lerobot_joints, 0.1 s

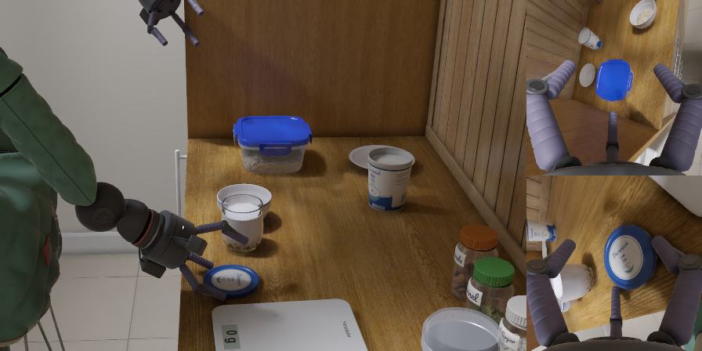R joints 22 -32 94 84 139 23 32, 514 -232 31, 80 16 -57, -11 -91 -41, 99. L joints 38 -10 18 107 49 63 46, 447 314 290, 54 -66 -53, -84 -49 -24, 102. Torso joints 259. Camera 485 -1350 716, 7 91 -42, 100 -7 2
{"right_j1.pos": 21.8, "right_j2.pos": -32.4, "right_j3.pos": 94.2, "right_j4.pos": 84.0, "right_j5.pos": 139.5, "right_j6.pos": 23.3, "right_j7.pos": 32.2, "right_grip.pos": 97, "left_j1.pos": 37.7, "left_j2.pos": -10.4, "left_j3.pos": 18.3, "left_j4.pos": 107.4, "left_j5.pos": 49.1, "left_j6.pos": 63.1, "left_j7.pos": 45.9, "left_grip.pos": 100, "t1.pos": 258.8}

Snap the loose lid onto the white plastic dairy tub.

{"right_j1.pos": 21.6, "right_j2.pos": -32.9, "right_j3.pos": 93.3, "right_j4.pos": 84.9, "right_j5.pos": 139.1, "right_j6.pos": 22.9, "right_j7.pos": 32.8, "right_grip.pos": 91, "left_j1.pos": 37.7, "left_j2.pos": -10.4, "left_j3.pos": 18.3, "left_j4.pos": 107.4, "left_j5.pos": 49.1, "left_j6.pos": 63.1, "left_j7.pos": 45.9, "left_grip.pos": 100, "t1.pos": 258.8}
